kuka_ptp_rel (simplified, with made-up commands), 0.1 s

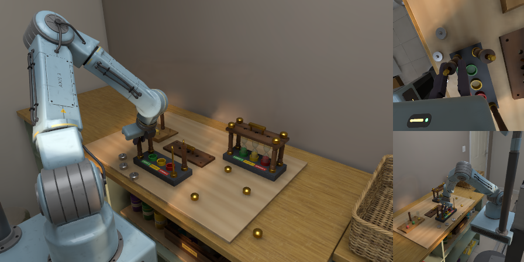R joints -69 47 -63 130 72 77 22, 430 241 116, 9 49 -87, 98 -17 0, 19. Torso joints 571. Base. Camera -135 -514 614, 67 59 -45, 65 -76 -1

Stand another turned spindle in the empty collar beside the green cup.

GRIP(26.7)
